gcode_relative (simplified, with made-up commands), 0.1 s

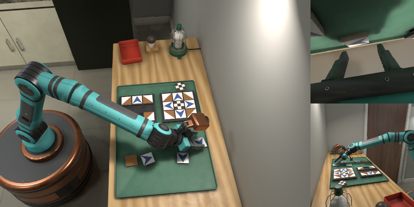R 994 -227 903, 77 26 -58, -31 95 1, 62. Camera 843 -811 1935, -3 61 -80, 100 1 -3

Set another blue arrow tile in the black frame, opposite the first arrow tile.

G91 G1 X0.4 Y-0.2 Z0.0 A-0.2 B-0.1 C0.1 S62.2
